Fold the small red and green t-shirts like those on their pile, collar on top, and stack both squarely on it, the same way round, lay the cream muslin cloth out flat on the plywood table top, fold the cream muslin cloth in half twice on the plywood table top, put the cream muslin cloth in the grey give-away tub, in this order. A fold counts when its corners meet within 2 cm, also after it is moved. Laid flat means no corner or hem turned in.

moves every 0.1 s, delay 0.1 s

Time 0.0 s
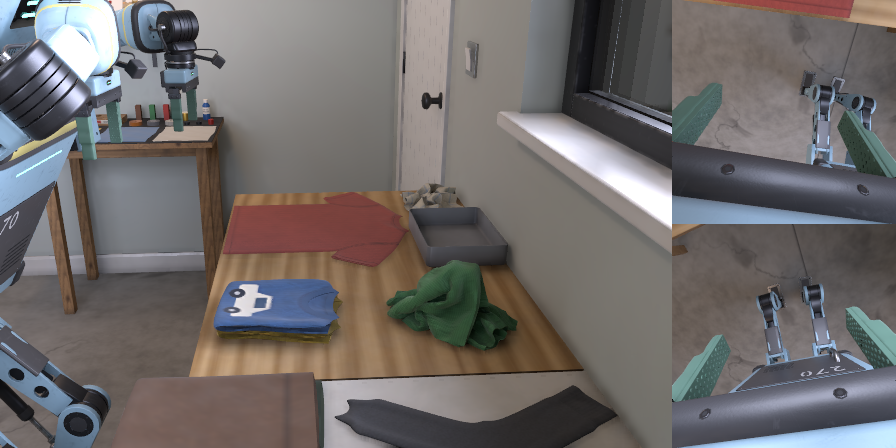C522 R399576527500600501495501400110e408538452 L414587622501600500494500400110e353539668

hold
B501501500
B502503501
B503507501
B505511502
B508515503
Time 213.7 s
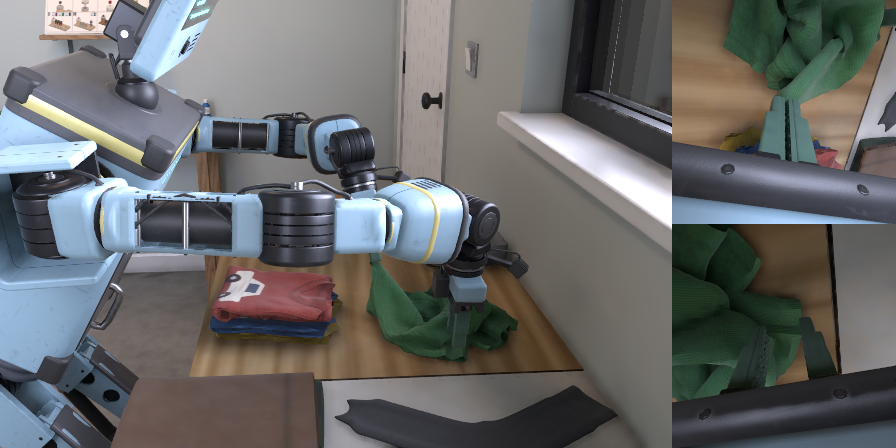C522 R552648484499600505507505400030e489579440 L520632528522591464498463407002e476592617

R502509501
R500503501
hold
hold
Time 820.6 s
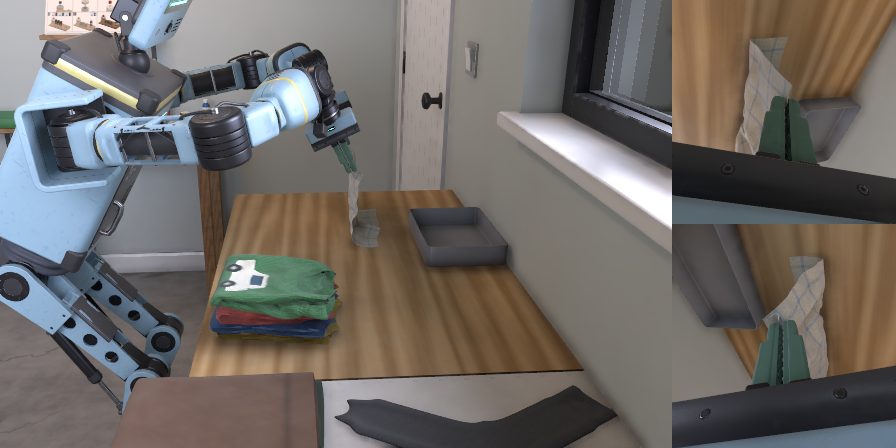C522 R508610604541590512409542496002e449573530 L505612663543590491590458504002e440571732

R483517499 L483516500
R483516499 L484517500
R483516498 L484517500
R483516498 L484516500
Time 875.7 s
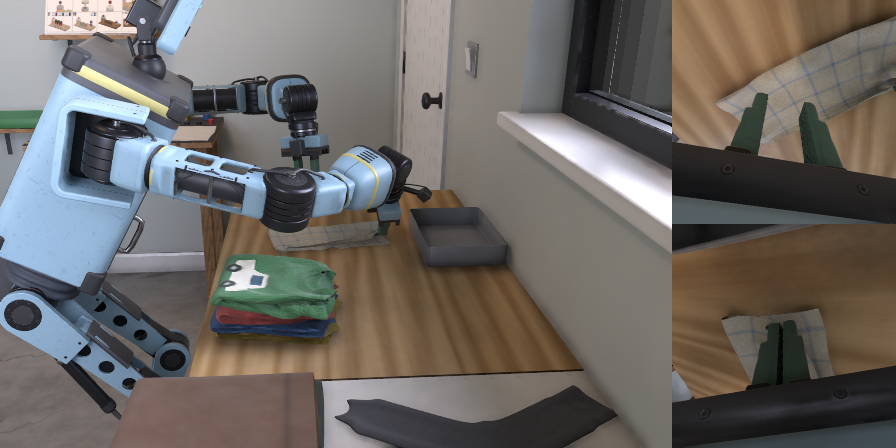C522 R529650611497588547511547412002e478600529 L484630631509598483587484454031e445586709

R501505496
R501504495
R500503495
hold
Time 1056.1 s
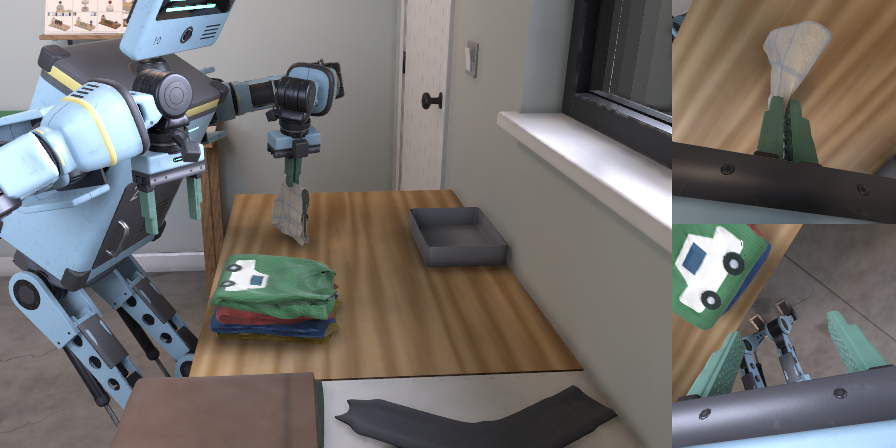C522 R434602502500600500438500422079e381572452 L475618610492599515589501545004e492569677

L505487502500502500500e498491503
L505488503500502500500e497489504
L505489503500502500500e496486503
L505491503e496488503
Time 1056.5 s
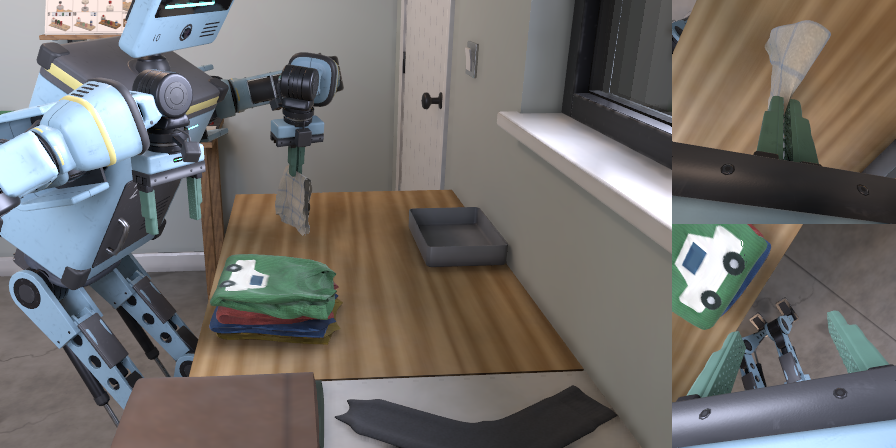C522 R434602502499600500438500421079e381571452 L477613611492598516591500542004e491565678

hold
hold
hold
hold
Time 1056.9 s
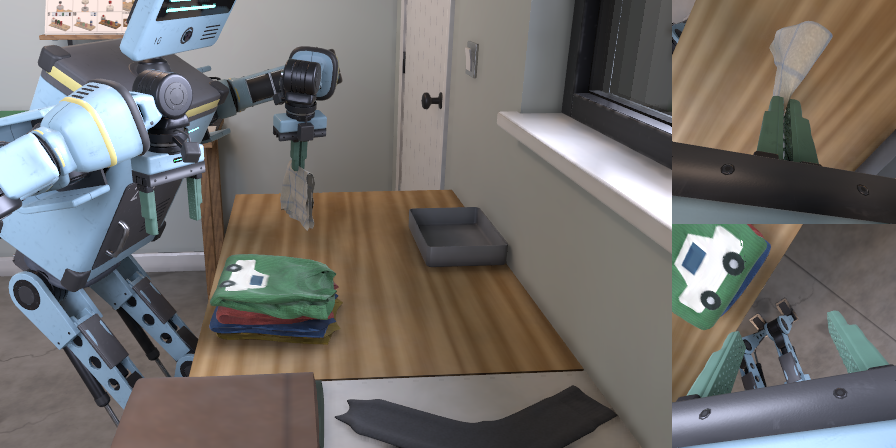C522 R434602501500600500438500422079e381572452 L479611611492598516591500542004e490563679

L500500500
hold
hold
hold
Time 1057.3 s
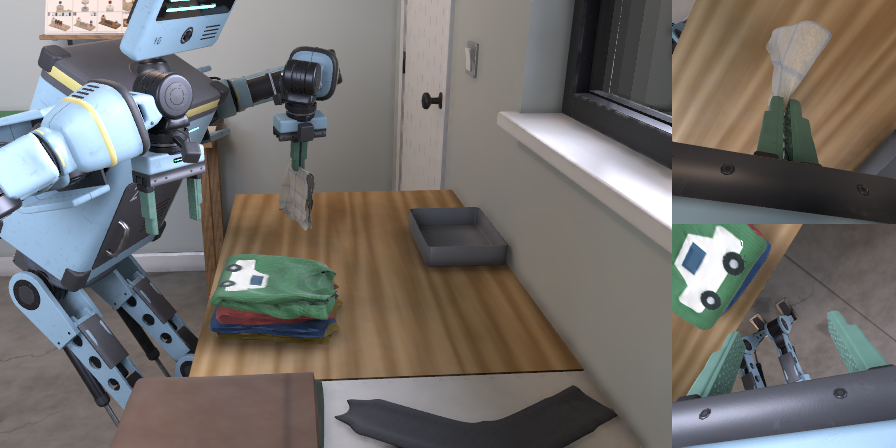C522 R434602502500600500438500422079e381572452 L479611611493598516591500542004e490563679

hold
hold
hold
hold
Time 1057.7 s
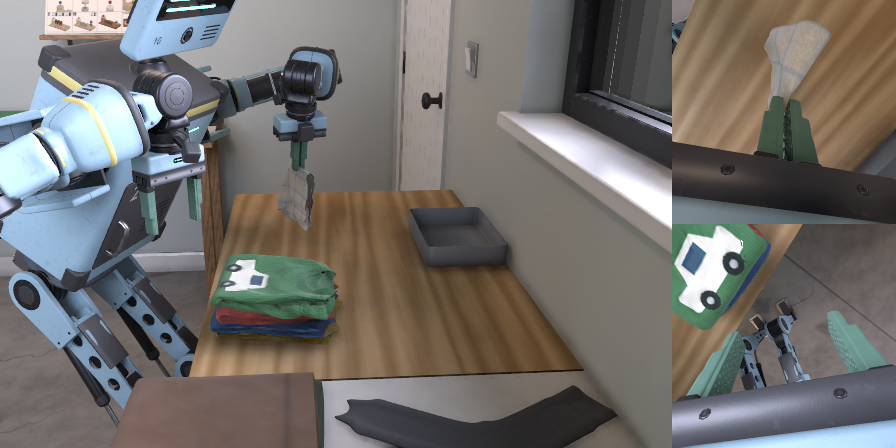C522 R434602502499600500438500421079e381572452 L479611611493598516591500542004e490563679

hold
hold
hold
hold
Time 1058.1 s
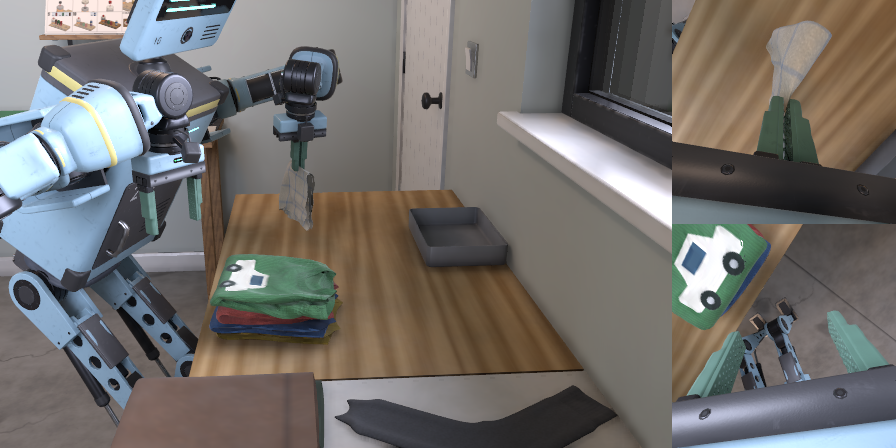C522 R434602502499600500438500422079e381572452 L479611611493598516591500542004e490563679

hold
hold
hold
hold
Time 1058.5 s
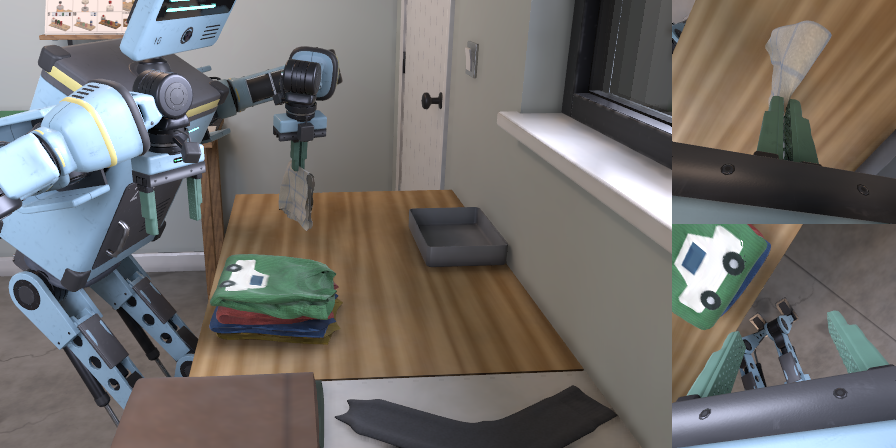C522 R434602502499600500438500422079e381572452 L479611611493598516591500542004e490563679

hold
L504498500500503500500
L508497501500505499500e498493501
L510496501500506499500e497490502
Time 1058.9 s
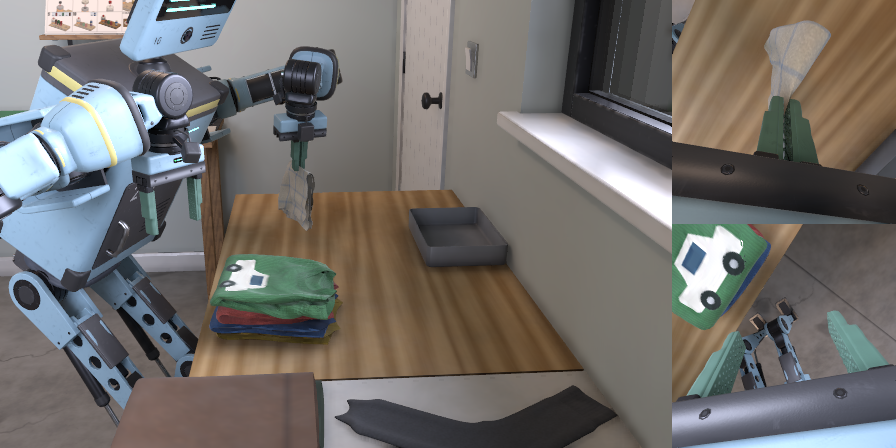C522 R434602502500600500438500422079e381572452 L480611611493598516592500539004e490562679

L511495501500507499500e497490501
L511496501500507500500
L512495501500507499500
L512495501500508499500e499497500
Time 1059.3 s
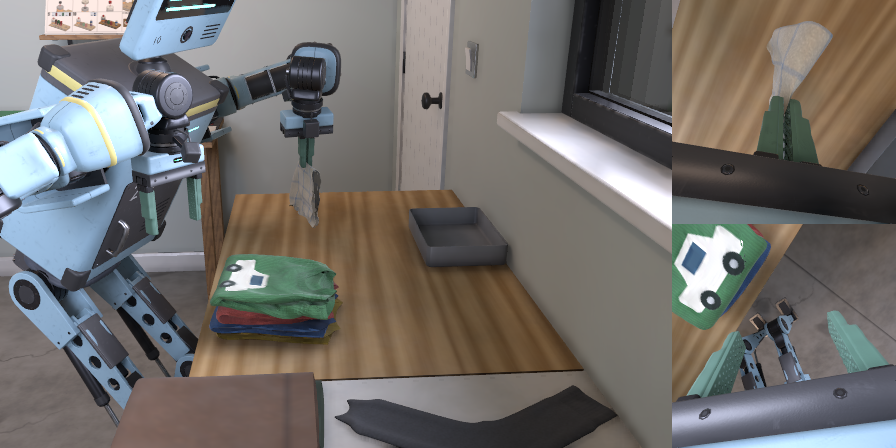C522 R434602502499600500438500422079e381572452 L484609612496599517595499530004e489560680

L512495501500508499500e498494501
L513496501500508499500e497491500
L513495501500508499500e497491500
L513495501500509499500
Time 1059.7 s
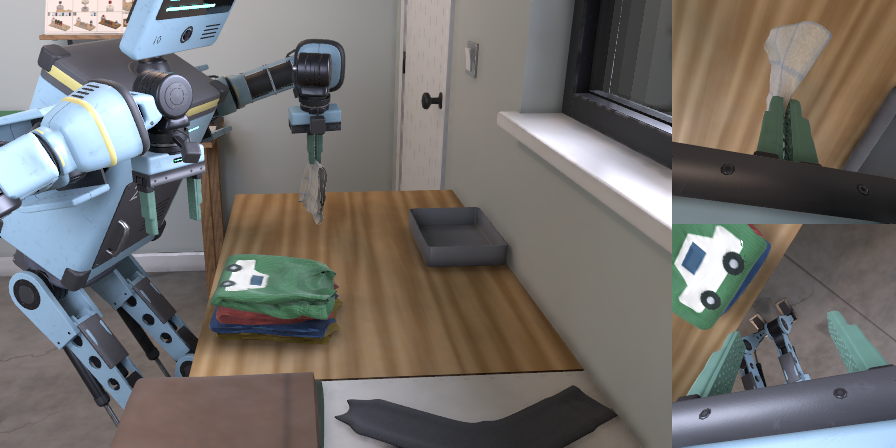C522 R434602502499600500438500421079e381572452 L490607612500599517598497518004e488556680

L514495501500509499500
L514496501500509499500
L515496501500510499500
L515497501501510499500e498494500
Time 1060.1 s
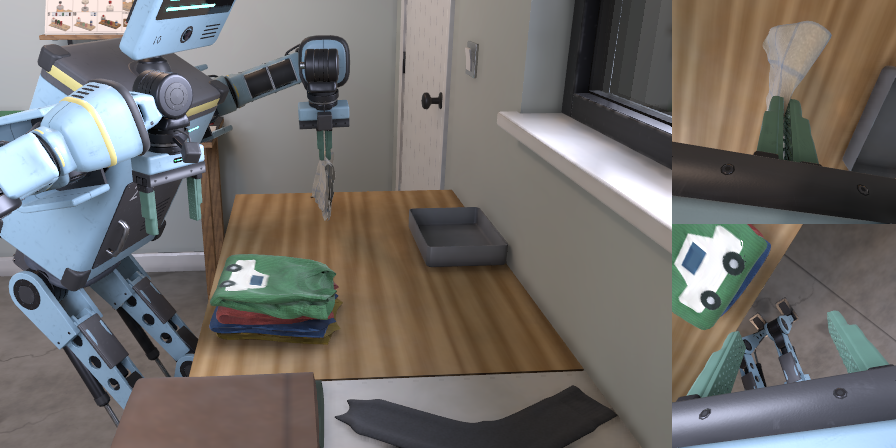C522 R434602502499600500438500421079e381572452 L496605613503599517600496505004e488557680

L515497501500510499500e496489500
L515496501500510499500e497493502
L515497501500510499500e499499502
L515498501499511499500e500502502
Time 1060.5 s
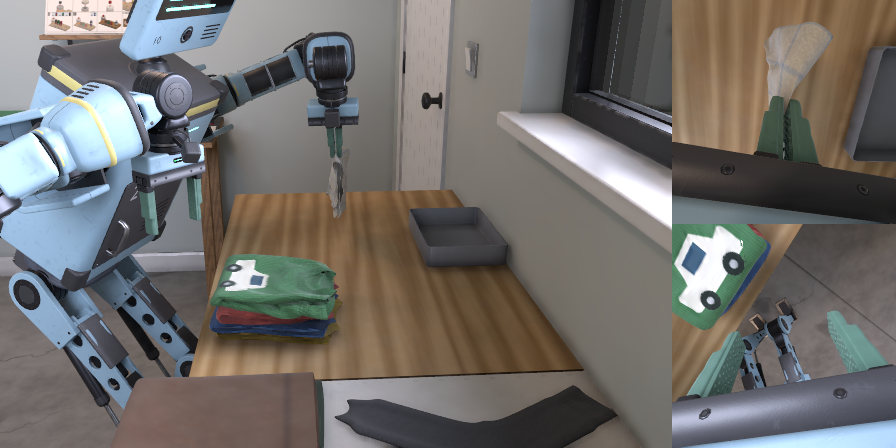C522 R434602501500600500438500422079e381572452 L503603613507598517599495489004e487554680

L515498501499511498500e500502502
L515498502499511498500e500503503
L515498501499511499500e500503503
L515497501499511499500e499500502
